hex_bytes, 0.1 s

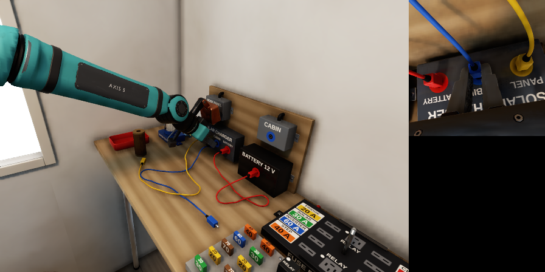R 38 378 743, 58 70 43, -59 0 80, 13. Camera 436, 1 43 90, 100 -3 0

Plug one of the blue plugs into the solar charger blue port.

7E47FF819800800800FEC
